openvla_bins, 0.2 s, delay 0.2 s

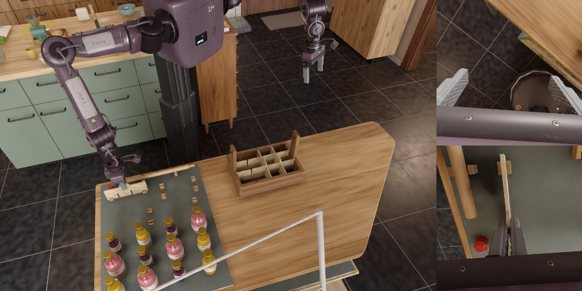R -380 162 1260, 5 70 71, 26 68 -69, 3. L 423 -317 1391, 17 77 62, -66 55 -50, 110. Base. Camera 1070, -5 -70 -71

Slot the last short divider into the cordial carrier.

146 125 114 129 137 137 1 128 128 128 128 128 128 255 128 128 128
